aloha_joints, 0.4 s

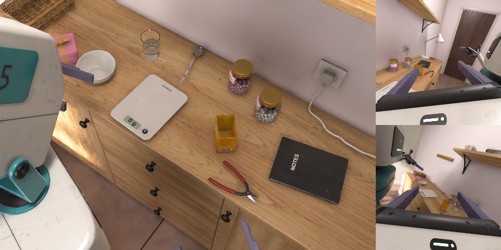R joints -18 33 48 130 129 -83 116, 308 -234 323, 36 93 -7, 91 -33 26, 128. L joints -30 18 64 138 -52 87 -29, 268 263 301, 56 -83 -7, -75 -54 37, 128. Torso joints 376. Camera 139 -365 1100, 32 41 -86, 80 -60 1
[-0.519, 0.307, 1.118, 2.400, -0.903, 1.519, -0.507, 1.00, -0.322, 0.581, 0.831, 2.275, 2.247, -1.452, 2.030, 1.00, 0.376]

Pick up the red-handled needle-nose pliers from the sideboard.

[-0.520, 0.307, 1.118, 2.400, -0.903, 1.518, -0.507, 1.00, -0.322, 0.581, 0.830, 2.275, 2.247, -1.452, 2.032, 1.00, 0.331]
